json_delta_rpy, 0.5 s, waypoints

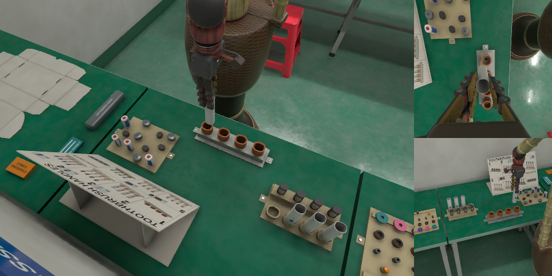R 459 167 230, -1 1 -100, -100 -6 1, 24. Base. Camera 895 424 787, -47 -29 -84, -50 86 -2

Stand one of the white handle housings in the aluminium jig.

{"arm": {"position": {"x": -9.6, "y": -20.8, "z": -30.0}, "rotation": {"roll": -0.6, "pitch": 0.2, "yaw": 0.0}, "grip": 0.10}, "base": {"forward": 0.1, "left": 0.2, "turn_left": 0.0}}
